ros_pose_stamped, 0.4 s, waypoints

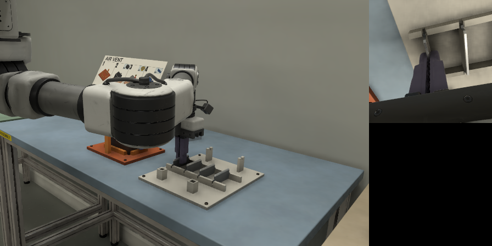R 608 -200 35, 1 0 -100, -9 -100 0, 2. Base. Camera -67 -678 346, 79 56 -25, 58 -81 4
pose: {position: {x: 0.6082, y: -0.1997, z: 0.0347}, orientation: {x: -0.999, y: 0.045, z: -0.003, w: 0.001}}
gripper: {position: 0.0022}
base: {forward: 0.0000, left: 0.0000, turn_left: 0.000}

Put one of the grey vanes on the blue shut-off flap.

pose: {position: {x: 0.6080, y: -0.1941, z: 0.0945}, orientation: {x: -0.999, y: 0.052, z: -0.001, w: 0.003}}
gripper: {position: 0.0000}
base: {forward: -0.0007, left: 0.0001, turn_left: 0.000}
